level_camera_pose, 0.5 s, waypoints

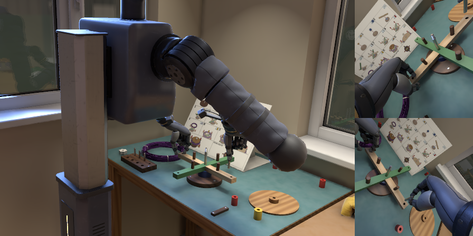R 209 516 1298, 0 100 1, 40 0 91, 0, tips 15 37 124, 17 55 126, 7 45 63, -10 42 56, -22 42 51. L 35 575 1479, 1 100 0, -92 1 -39, 10, tips 15 -30 124, 15 -65 126, 7 -44 74, -10 -40 66, -22 -39 60. Base. Camera 658, 1 28 96, 100 -4 0
R552629574500600501540500591000t500500500i500500500m500500500r500500500l500500500 L509644620501600500408501461010t500500500i500500500m500500500r500500500l500500500 B500500500

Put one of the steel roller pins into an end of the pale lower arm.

R555634573500600500544500590000t501509497i502490496 Lt500501500m500501499
